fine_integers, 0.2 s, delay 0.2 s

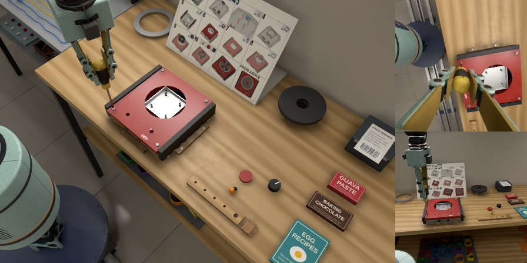R 154 -402 225, 0 0 -100, 39 -92 0, 30. Base. Camera -534 -585 947, 54 -6 -84, -12 -99 0
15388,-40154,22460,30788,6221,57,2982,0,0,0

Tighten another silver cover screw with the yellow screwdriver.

15386,-40255,22497,27252,15653,76,2000,-12,3,-2
